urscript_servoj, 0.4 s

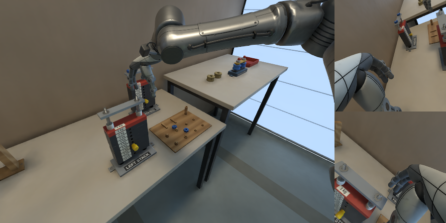R joints 112 57 -89 115 89 -51 50, 619 -16 325, -3 2 -100, 78 62 -1, 81, tips 11 2 133, 25 101 135, 7 97 135, -11 44 71. L joints 100 106 -76 119 110 -64 12, 535 418 372, -1 0 -100, -91 42 0, 62, tips 12 -12 134, 26 -90 135, 7 -90 135, -11 -43 71. Torso joints 617. Base. Head -11 36. Camera 141 -15 572, 79 -15 -59, -19 -98 0
servoj([1.9476, 0.9884, -1.5549, 1.9998, 1.5598, -0.8910, 0.8707]) # right
rq_move(56) # right
set_thumb([0.011, 0.002, 0.133]) # right
set_index([0.025, 0.101, 0.135]) # right
set_middle([0.007, 0.097, 0.135]) # right
set_ring([-0.011, 0.044, 0.071]) # right
servoj([1.7368, 1.8502, -1.3254, 2.0772, 1.9120, -1.1241, 0.2164]) # left
rq_move(103) # left
set_thumb([0.012, -0.012, 0.134]) # left
set_index([0.026, -0.090, 0.135]) # left
set_middle([0.007, -0.090, 0.135]) # left
set_ring([-0.011, -0.043, 0.071]) # left
set_torso([0.617])
set_base([0.000, 0.000, 0.0000])
set_head([-0.1907, 0.6255])

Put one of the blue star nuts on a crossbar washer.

servoj([1.8435, 1.0382, -1.3962, 1.8530, 1.9459, -0.9383, 0.2694]) # right
rq_move(134) # right
set_thumb([0.014, 0.020, 0.134]) # right
set_index([0.025, 0.085, 0.135]) # right
set_middle([0.007, 0.081, 0.135]) # right
servoj([1.7363, 1.8504, -1.3259, 2.0762, 1.9122, -1.1239, 0.2148]) # left
rq_move(104) # left
set_middle([0.007, -0.091, 0.135]) # left
set_base([0.000, 0.000, -0.0003])
